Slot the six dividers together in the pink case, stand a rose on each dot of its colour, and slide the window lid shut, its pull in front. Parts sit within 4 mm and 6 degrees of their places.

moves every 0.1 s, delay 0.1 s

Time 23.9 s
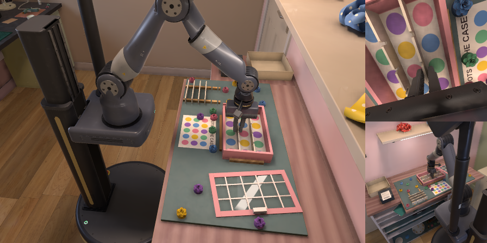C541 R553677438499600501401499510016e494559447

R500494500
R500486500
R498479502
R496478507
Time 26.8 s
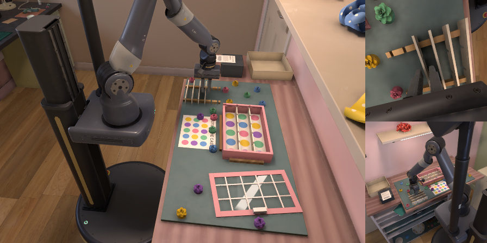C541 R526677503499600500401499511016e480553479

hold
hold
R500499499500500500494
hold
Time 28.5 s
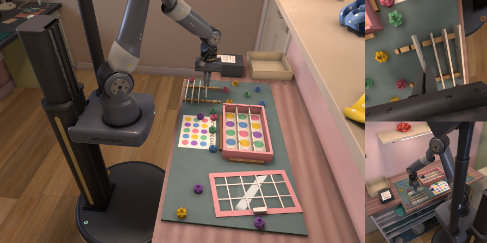C541 R527665499499600500400499503003e473547472

R517496454500477500500
R518499451500475500500
R518500451499474500500
R518500451499474500500
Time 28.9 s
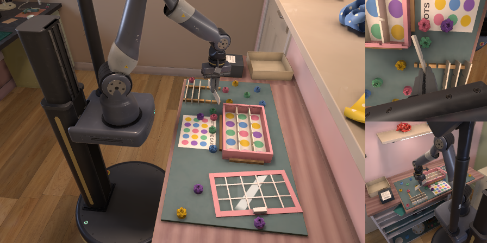C541 R535663479499600501405499468003e475547464

R517500451500474500500
R517500450500474500500
R518499451499474499500
R518499451499474499500
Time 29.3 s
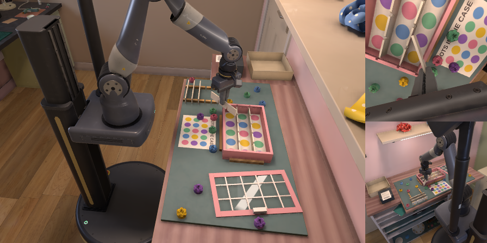C541 R542663458498600500424499435003e480549456

R518500451500474500500
R518500451500474500500
R518500451499474500500
R516500453499475500500
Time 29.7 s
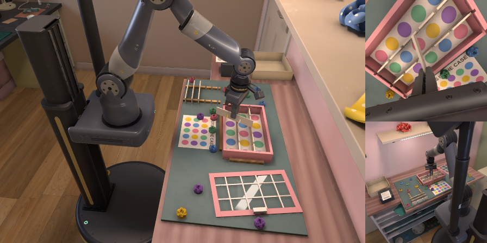C541 R550663437499600501455500411003e486553447

R516500456500476499500
R513501464500480499500
R508503476499487500500
R504504486499493500500
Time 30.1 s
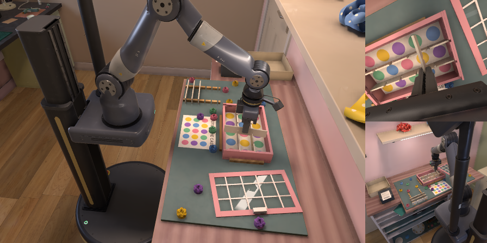C541 R557664420499600500485500401003e491558440

hold
hold
hold
hold
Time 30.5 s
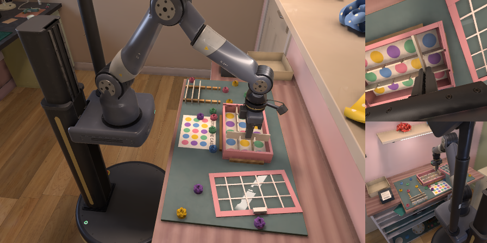C541 R557665418499600500489500401003e491558439

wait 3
R500504501
R500510500500499500500
R499513500
R499514500
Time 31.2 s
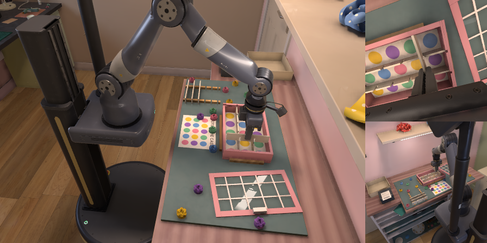C541 R558668418499600500490500401003e493560439

R499515500
R499515500
R499515500
R499513500
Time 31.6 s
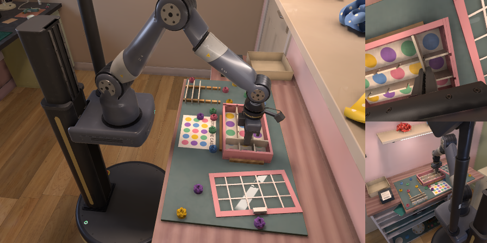C541 R558674418499600500490500401003e496562438

R499509500
hold
hold
R499501500500500500513
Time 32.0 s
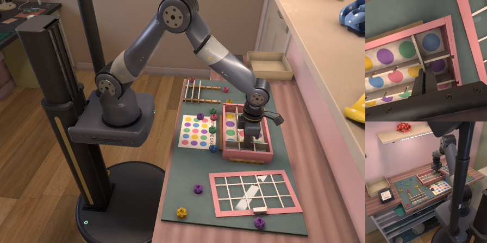C541 R558676418499600500490500401003e497563438

hold
hold
R499500500
R499498500
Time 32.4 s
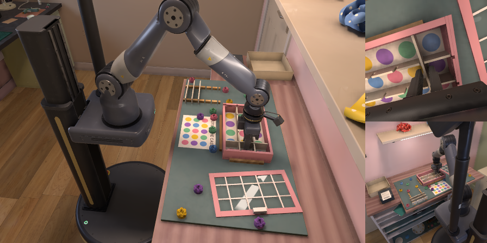C541 R558677418499600500490500401016e497563437

R499490500
R499482501
R497478505500503500500
R494478511500506500500
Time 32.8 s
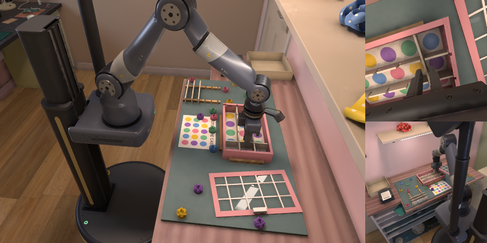C541 R557671419499600500488500401016e494560439

R488484525500513500500
R482492538501520500500
R478497545501524500500
R477499548500525500500
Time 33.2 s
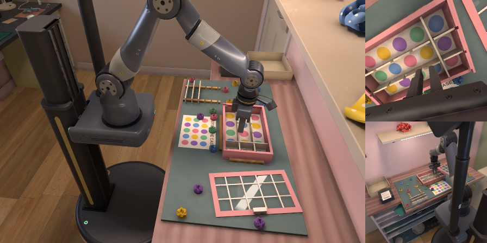C541 R551666433499600500462500407016e487554446

R477499549500525500500
R477499548500525500500
R477499548501526500500
R477500548501526500500
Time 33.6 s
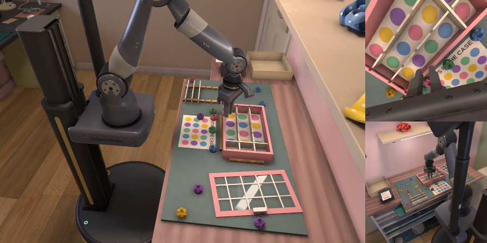C541 R541666455499600500431499428016e480549456

R477500548501526500500
R477499548500526500500
R478499548500526500500
R478500548501525500500
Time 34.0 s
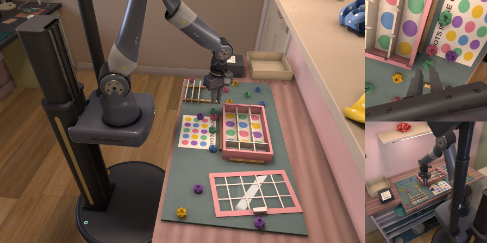C541 R532666476499600499409499459016e474547464

R477500548501525500500
R477500548501526500500
R479502544501524500500
R482505540501522500500
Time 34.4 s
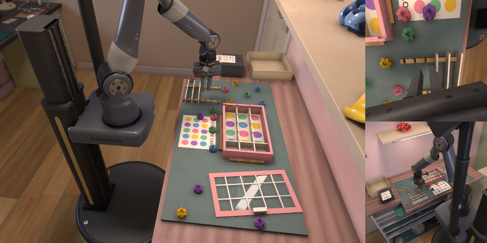C541 R522667496500600499400499495016e470546472

R487509527501515501500
R493511514501508501500
R497508505501504500500
hold
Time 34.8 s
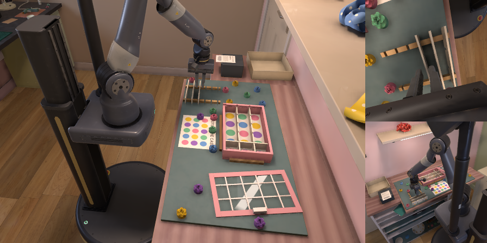C541 R519671504499600500401499511016e472548476

hold
hold
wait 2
R501499498
hold
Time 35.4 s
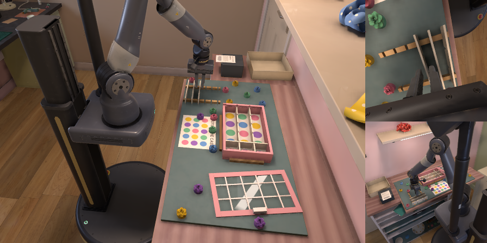C541 R519671504499600500401499511016e472548476

hold
hold
R499507499
R499514499
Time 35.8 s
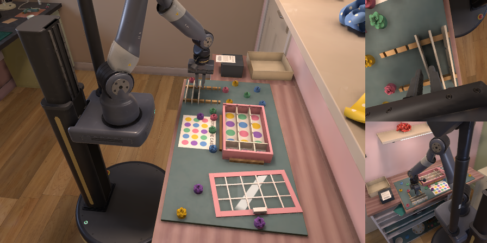C541 R519672504499600500401499511016e473548476

R499516499
R499514499
R499508499
hold
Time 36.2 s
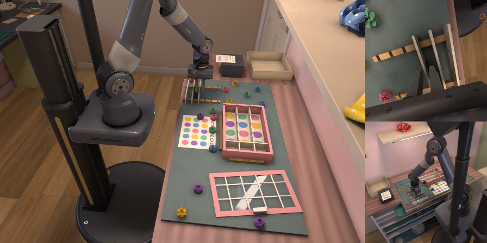C541 R519678504499600500401499511016e476551479

hold
hold
R500499499500500500494
hold
R500500499500500500495
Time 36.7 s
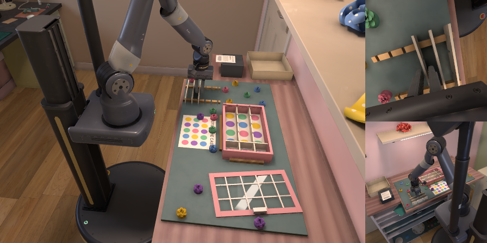C541 R519678504499600500401499511010e476551479

R499500500500500500497
R499499500500500500497
hold
hold
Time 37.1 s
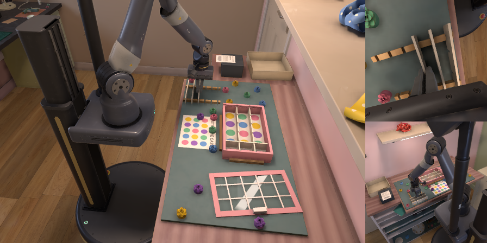C541 R519678504499600500401499511003e476551479

R500500499500500500497
R500495499
R500486499
R500476498500499499504
R501469495500498500500
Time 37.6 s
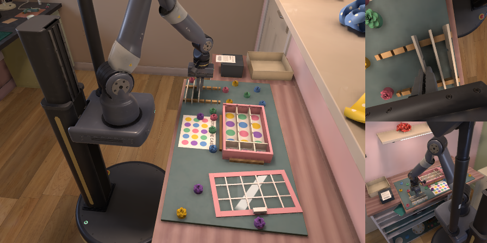C541 R519672504499600500401499510003e473548477

R507471485500492500500
R516480470500482500500
R522490459500475500500
R524497455500473500500
